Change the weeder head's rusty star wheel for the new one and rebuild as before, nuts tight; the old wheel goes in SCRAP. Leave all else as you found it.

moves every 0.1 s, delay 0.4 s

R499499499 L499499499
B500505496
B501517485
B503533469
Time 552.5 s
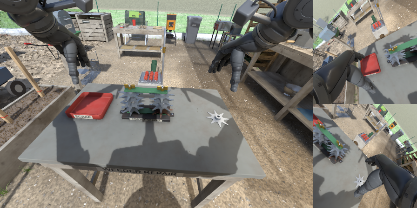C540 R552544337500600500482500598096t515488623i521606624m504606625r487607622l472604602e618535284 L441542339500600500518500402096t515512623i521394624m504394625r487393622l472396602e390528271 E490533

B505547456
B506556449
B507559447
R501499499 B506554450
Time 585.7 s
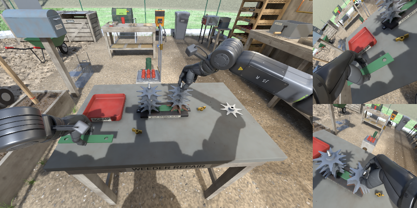C541 R527575365466594495486500599012t515529624i515567625m507544569r490540561l479540555e606547292 L435596313500600500505500400025t515474624i524434626m507434625r490457556l478458551e366554250 E497534

R502499500m500501498r499501499l500501499
R502496500
R502488499
R502477499r500501499
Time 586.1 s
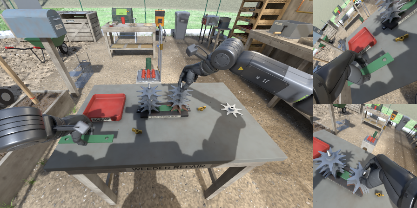C541 R527574365466594495486500599012t516529624i516567625m507544565r491540558l479540552e606547292 L435596313500600500505500400025t516474624i525434626m506434625r490457556l478458551e367554251 E497534

R502462499
R504455502500501500500
R516464512500503500500e495484501
R529482522500504500500e499492499
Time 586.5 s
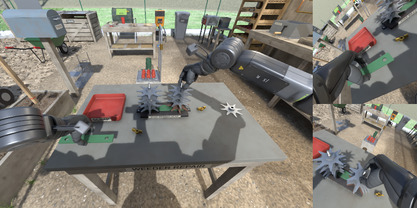C541 R527574365466594495486500599012t516529624i516567625m507545563r490541557l478541551e606547292 L435596313500600500505500400025t516474624i525434626m506434625r490457556l478458551e367554251 E497534

R541499531500506500500e501499499
R545508534501506500500
R546515535501506500500
R544519534501506500500
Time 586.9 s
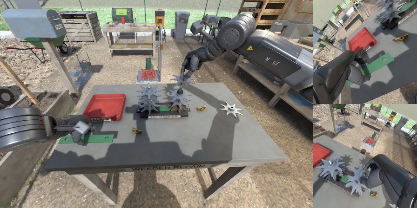C541 R529559367466594496487500599012t515529624i516567625m507545563r490542556l478541551e603540293 L435596313500600500505500400025t516474624i525434626m506434625r490457556l478458551e367554251 E497534

R540525531500506500500
R535534527500506500500
R527544520 Lm499508497
R519551514501503500500
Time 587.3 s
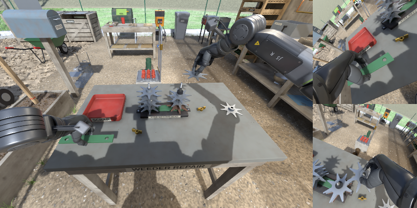C541 R546562380466594498495500600012t514529624i516567625m507545563r490542556l478541551e604542293 L435596313500600500505500400025t516474624i525434626m506434625r490457556l478458551e366554251 E497534

R511555507t503518494r500501499
R505554503
R502546500
R500534499
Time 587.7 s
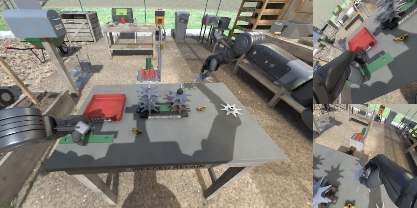C541 R559572391466594500502501600012t514529624i516567625m507545563r490542556l478541551e602548295 L435596313500600500505500400025t516474624i525434626m506434625r490457556l478458551e366554250 E497534

R500517499
hold
R500499499t500505499i500495499
Rt498490504i498510504m500499512r500498510l501498509 L500498499
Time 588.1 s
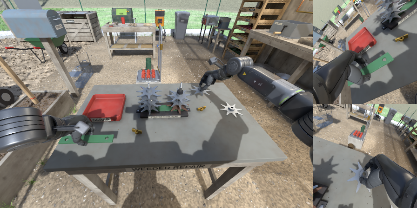C541 R563597394466594501503500600012t515529624i516567625m507545563r490543556l478541551e603557294 L435596313500600500505500400025t516474624i525434626m506434625r490457556l478458551e366554250 E497534

Rt498493504i498507504
Rt499496503i499504503
Rt500502501i500497501l500500502
Rt500504500i501495500
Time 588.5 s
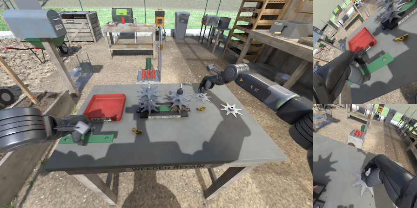C541 R563601394466594501504500600000t517542620i517554622m507545563r490543556l478541551e603560294 L435596313500600500505500400025t516474624i525434626m506434625r490457556l478458551e366554251 E497534

Rt500505500i501494500
R500497499t500496500i500502499
R500486499t500489500i499509499
R500473499t500483500i499515500
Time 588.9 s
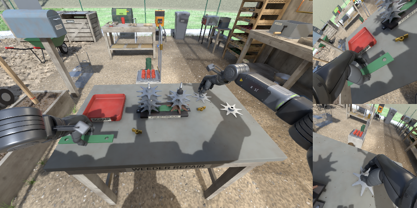C541 R563601394466594501504500600000t515537624i516560626m507544574r490541566l479539560e603560294 L435596313500600500505500400025t516474624i525434626m506434625r490457556l478458551e366554250 E497534

R500456498t500483500i499517500
R498447497
R492442493500499500500
R485445487500498500500
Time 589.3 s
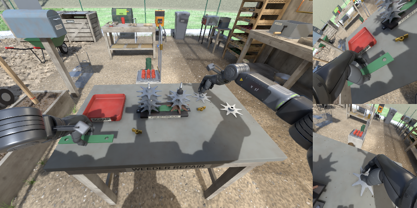C541 R563600394466594501504500600001t515535624i516559625m507544574r490541566l479539560e603559294 L435596313500600500505500400025t516474624i525434626m506434625r490457556l478458551e366554250 E497534

R476452479500496500500
R468461473500495500500
R461473467500494500500
R457481464500494500500 Lt501480494m500507497
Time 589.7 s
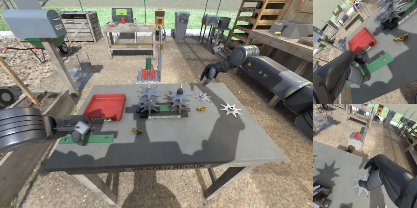C541 R562581394466594501503500600026t515519624i515575625m507544574r490541566l479539560e602551295 L435596313500600500505500400025t516474624i525434626m506434625r490457556l478458551e366554250 E497534

R456487463500494500500
R456491463499494500500
R459501465499494500500
R465513471500495501500
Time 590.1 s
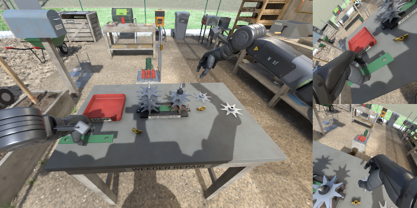C541 R552566386466594500498500600027t515518624i515576625m507544574r490541566l479539560e604544293 L435596313500600500505500400025t516474624i525434626m506434625r490457556l478458551e366554250 E497534

R479527482500497501500e503509499
R493534493
R501535498
R502529499t500503500i500498500 Lt504481494i498512496
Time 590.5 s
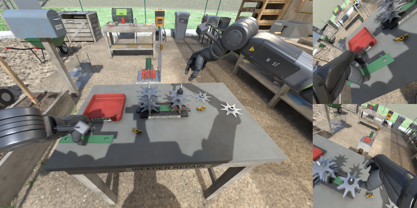C541 R533562370467594497490500599027t515518624i515576625m507544574r490541566l479539560e604543293 L435596313500600500505500400025t515474624i525434626m506433625r490457556l478458551e366554251 E497534

R501521499t500505500i500496500
R500514499t500505500i500496500
R500507499t500504500i500496500
Rt500504500i500496500
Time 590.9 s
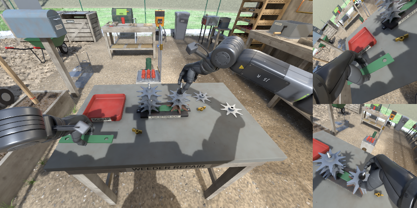C541 R527573365466594496487500599027t515518624i515576625m507544574r490541566l479539560e606547292 L435596313500600500505500400025t514474624i525434626m506433625r490457556l478458551e367554251 E497534

R501499499i500496500
Rt500504500i500496500
Rt500504500i500496500
Rt500499500i500501500
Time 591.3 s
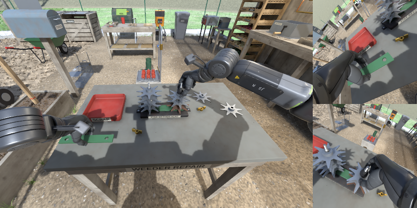C541 R527581365466594496487500599020t515523624i515572625m507544574r490541566l479539560e607550292 L435596313500600500505500400025t516474624i525434626m506434625r490457556l478458551e366554251 E497534

Rt501505499i501494499m500500499l500500499
Rt501512497i502488497m500500497r500500497l500500497
Rt501517495i502483495l501500497
Rm500500497r500500497
Rt501517495m500500497r500500497l501501498
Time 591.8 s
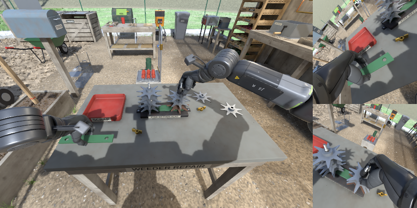C541 R527581365466594496487500599015t515526625i515569625m507544574r490541566l479539560e607550292 L435596313500600500505500400025t516474624i525434626m506434625r490457556l478458551e366554251 E497534

R500494499t501513497i502487497m500500497l500500498
R500487499t500508498i501492498m500500497r500500497l500500498
R500475499t500506499i501494499m500500497r500500497l500500498
R501464499m500500497l500501498
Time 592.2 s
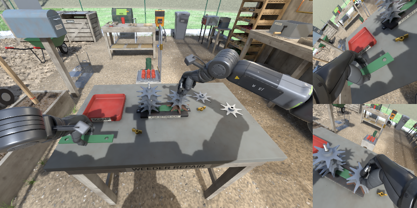C541 R527582365466594496487500599012t515528624i515567625m507544571r490541562l479539557e607551292 L435596313500600500505500400025t516474624i525434626m506434625r490457556l478458551e366554251 E497534

R501455499t501508498i501492498m500500497r500501498l500501498
R501452499t501510498i501490498m500500497l500501498
R504458490t501512497i501488497m500501498r500501498
R512474476t501513496i502487496m500501498l500501499 Lt502480495i497513496m500507498
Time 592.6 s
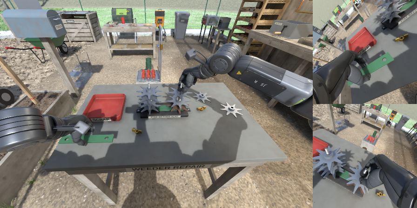C541 R527576365466594496487500599013t515527624i515567625m507544567r490540559l479540554e606549292 L435596313500600500505500400025t516474624i525434626m506434625r490457556l478458551e366554250 E497534

R520491461t501515496i502485496r499501499l500501499
R525504454t501516495i503484495e534504469
R526513452r499501499e535506464
R525519453499499500500
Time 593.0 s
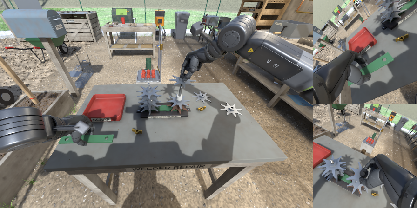C541 R528559363466594496487500599013t515528624i515567625m507545564r490542557l478541552e605542292 L435596313500600500505500400025t516474624i525434626m506434625r490457556l478458551e367554250 E497534

R523526455
R520533460
R516541467
R512548476
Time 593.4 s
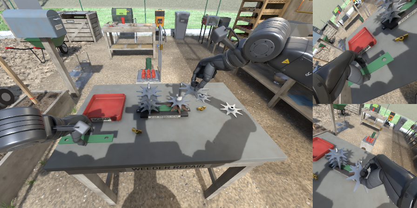C541 R537562346466594496487499599013t515528624i516567625m507545563r490542556l478542551e616543282 L435596313500600500505500400025t515474625i523434626m506434625r490457556l478458551e366554251 E497534

R507551485
R504553492
R501548497
R500539499
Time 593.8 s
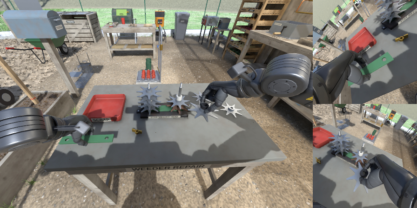C541 R544574333466594496487500599013t515528624i516566625m507545563r489543556l478542551e627549267 L435596313500600500505500400025t515474625i523434626m506434625r490457556l478458551e366554251 E497534

R500525499
R500511499
hold
R500498499
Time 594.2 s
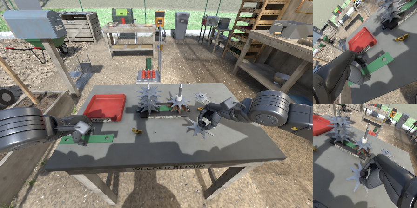C541 R546597329466594495486500599013t515528624i516566625m507545563r489543556l478542551e630555260 L435596313500600500505500400025t515474625i523434626m506434625r490457556l478458551e366554251 E497534

hold
R500499499
R500504499
R500510499
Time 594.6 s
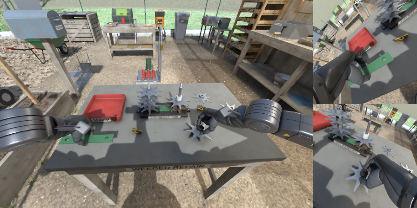C541 R546602329466594495486500599013t515528624i516566625m507545563r489543556l478542551e630557260 L435596313500600500505500400025t515474625i523434626m506434625r490457556l478458551e366554251 E497534

R501512499
R501510499t501512497i501488497
Rt500504499i500496499
Rt500499500i500501500
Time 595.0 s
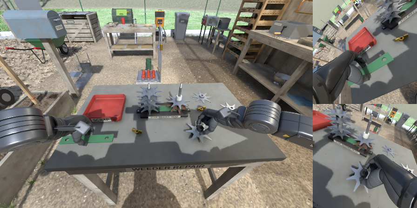C541 R546602329466594495486500599013t515528624i516566625m507545563r489543556l478542551e630557260 L435596313500600500505500400025t515474625i523434626m506434625r490457556l478458551e366554251 E497534

R500498499t500499500 Lt501480494i499512496
Rt500498500i500502500
Rt500498500i500502500
Rt500494500i500506500m500499502r500499501l500499501
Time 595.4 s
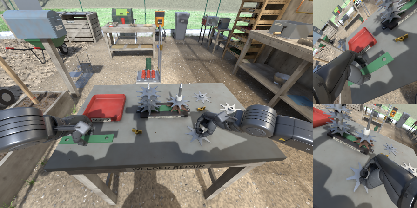C541 R546607329466594495486500599014t515527624i515567625m507545563r489543556l478542551e630559260 L435596313500600500505500400025t515474625i523434626m506434625r490457556l478458551e366554251 E497534

Rt500493500m500499506r501497503l500500503
Ri500504500m500498507r500498506l500499504
Rm499499507r500499504l501498506
R499499499m499500505r500500503
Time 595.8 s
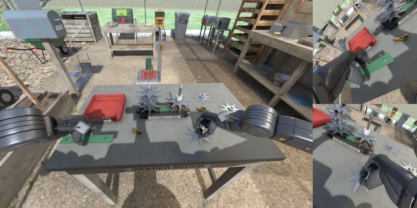C541 R546607329466594495486500599018t515525624i515570625m507545563r489543556l478542551e630559260 L435596313500600500505500400025t514474624i524435625m506433626r490457556l478458551e366554251 E497534

Rt500499500m500501504r500501504l500500502
Rl500500502
Rr500501503 Lt504480494i498512497m499508497
Rr500500502
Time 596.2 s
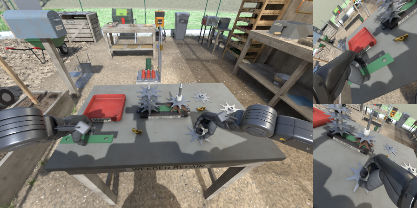C541 R546607329466594495486500599025t515519624i515575625m506543571r490540561l478540556e630559260 L435596313500600500505500400025t514474624i524435625m506433626r490457556l478458551e366554251 E497534

hold
R500493499l501499501
R500481500
R500465500e501487501
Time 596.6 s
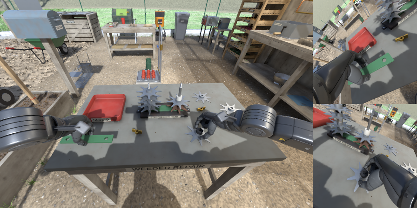C541 R546607329466594495486500599026t515518624i515575625m507544574r490541565l478540559e630559260 L435596313500600500505500400025t515474625i524434626m506433626r490457556l478458551e366554251 E497534

R500451499
R499443501
R497440505
R493444513
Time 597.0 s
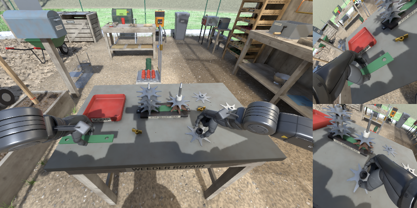C541 R546602329466594495486500599026t515518624i515575625m507544574r490541566l479539560e630558260 L435596313500600500505500400025t515474625i524434626m506433626r490457556l478458551e366554251 E497534

R487449523
R482458533
R478467542e471483541
R476478547
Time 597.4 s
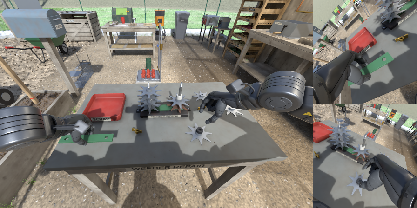C541 R545580330466594495486500599026t515518624i515575625m507544574r490541566l479539560e629551262 L435595313500600500505500400025t515474625i524434626m506433626r490457556l478458551e366554251 E497534

R474484550
R476496548
R478506544
R484524532
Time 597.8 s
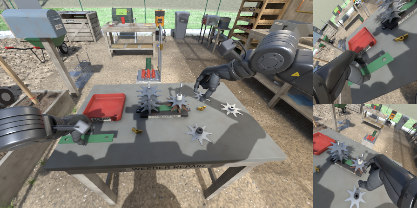C541 R538565344466594494486501599026t515518624i515575625m507544574r490541566l479539560e621546276 L435596313500600500505500400025t516474625i524434626m506433626r490457556l478458551e366554251 E497534

R492541516
R500552504
R503553499
R502544498t500505500i499496500 Lt501481494
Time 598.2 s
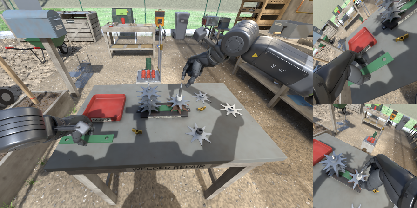C541 R528564363466594494486501599026t515518624i515575625m507544574r490541566l479539560e607543291 L435596313500600500505500400025t516474625i524434626m506433626r490457556l478458551e367554251 E497534

R500532498
R500518499i500495500e501505499
Rt500504500i500495500
Ri500495500
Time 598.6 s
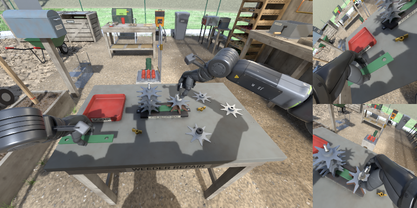C541 R527584365466594495486501599026t515518624i515575625m507544574r490541566l479539560e606551292 L435596313500600500505500400025t515474625i524434626m506433626r490457556l478458551e366554251 E497534

Rt500504500i500495500
Rt500504500i500499500
Rt500499500i500498500
Rt500506499i501492498m500500499r500500499l500500499
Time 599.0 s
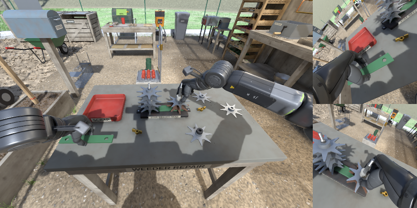C541 R527591365466594495486500599018t515524624i515569625m507544574r490541566l479539560e607554292 L435596313500600500505500400025t514474624i524434626m506433626r490457556l478458551e366554251 E497534

Rt501512497i502486496m500500497r500500497l501500497
Rt502517495i503482494 Lt503480494
Rm500500497r500500497l501500497
R500499498501500500500m500500497r500500497l501500497
Rt500516496i502483495m500500497
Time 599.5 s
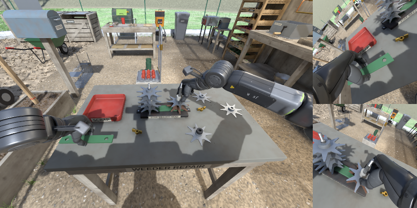C541 R527591365466594495486500599016t515525624i515568626m507544574r490541566l479539560e607554292 L435596313500600500505500400025t514474624i524434626m506433626r490457556l478458551e366554251 E497534

Rm500500497r500500497l500500498
R501497499m500500497l500500498
R501491499m500500497r500501497l500500498
R501482499
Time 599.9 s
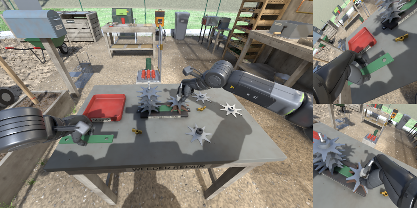C541 R527591365466594495486500599013t516527624i515566625m507544570r490540562l479539556e607554291 L435596313500600500505500400025t515474624i524434626m506433626r490457556l478458551e366554251 E497534

R500470499t501515496m500500497r500501498l500501499
R500460499
R500454499
R500451499m500501499r499501499l500501499
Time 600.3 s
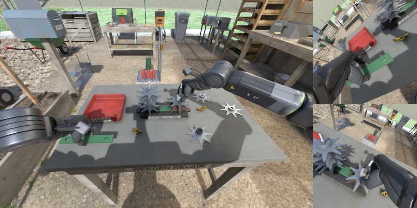C541 R527590365466594495486500599012t515528624i515566625m507544566r490540559l479539553e607554291 L435596313500600500505500400025t515474624i524434626m506433626r490457556l478458551e366554251 E497534

R501451499
R500453496
R495466482t501516495r500501499l500501499
R489482467
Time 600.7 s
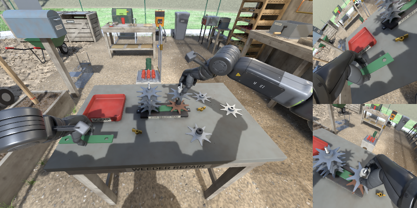C541 R527577365466594496486500599013t515527624i515565625m507544563r490541557l479540552e606549292 L435596313500600500505500400025t515474624i524434626m506433626r490457556l478458551e366554251 E497534

R485499454
R483509450e512499490
R483517449e511501491
R483522452e509503493
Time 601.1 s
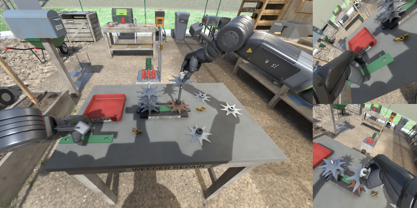C541 R527560363466594496486500599013t515527624i515565625m507545562r490542556l478541551e604541293 L435596313500600500505500400025t515474624i524434626m506433626r490457556l478458551e366554250 E497534

R485529457
R487537462499500500500
R491545471 Lt504480495
R494549479
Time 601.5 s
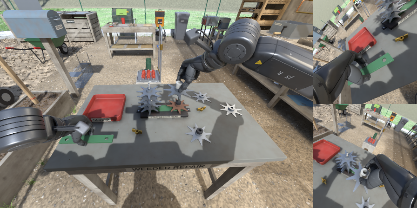C541 R520562345466594496487499599013t515527624i515565625m507545562r490543556l478542551e609541289 L435596313500600500505500400025t515474624i524434626m506433626r490457556l478458551e366554251 E497534

R497552489
R499552494
R501545498
R501532498e500515499
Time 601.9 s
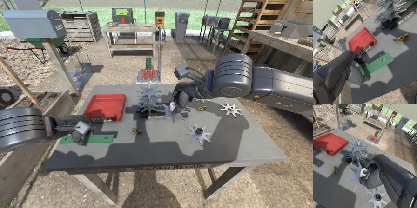C541 R515577330466594496487500599013t515527624i515565625m507545562r490543556l478542551e611545288 L435596313500600500505500400025t515474624i524434626m506433626r490457556l478458551e367554251 E497534

R501516499e501506499
hold
hold
hold
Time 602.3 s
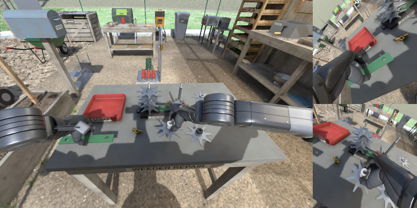C541 R514597327466594495487500599013t515527624i515565625m507545562r490543556l478542551e611556288 L435596313500600500505500400025t516474625i524434626m506434625r490457556l478458551e366554251 E497534

hold
Lt501480494i498513496
R500502500
R500508499
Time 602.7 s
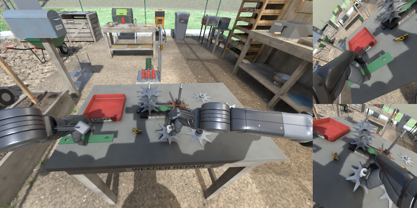C541 R514602327466594495487500599013t515527624i515565625m507545562r490543556l478542551e611557288 L435596313500600500505500400025t516474625i524434626m506434625r490457556l478458551e366554251 E497534

R501512499
R501511499
R501507499t500508498i501492498
Rt501500500i500499500
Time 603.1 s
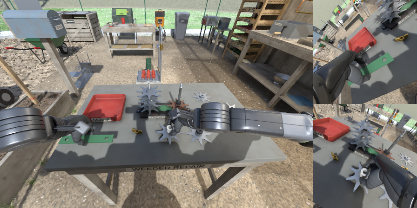C541 R514602327466594495487500599013t515527624i515565625m507545562r490543556l478542551e611558288 L435596313500600500505500400025t515474625i524434626m506434625r490457556l478458551e366554251 E497534

Rt500499500i500501500
Rt500499500i500501500
Rt500498500i500502500
Rt500498500i500502500
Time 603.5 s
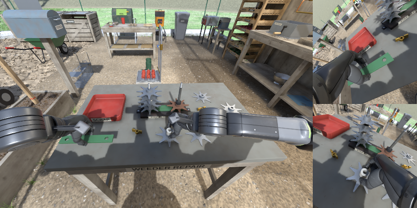C541 R514607327466594495487500599014t515527624i515566625m507545562r490543556l478542551e611560287 L435596313500600500505500400025t515474625i524434626m506434625r490457556l478458551e366554251 E497534

Rt500493500i500507500m500499504r500500503l500499503
Rm500498507r500499504
Rm499499508r500498507l501498506
Ri500502500m499500506l501499504
R501496499m500500505r500501503l500500503
R501486499m500500502r500500502l500500502
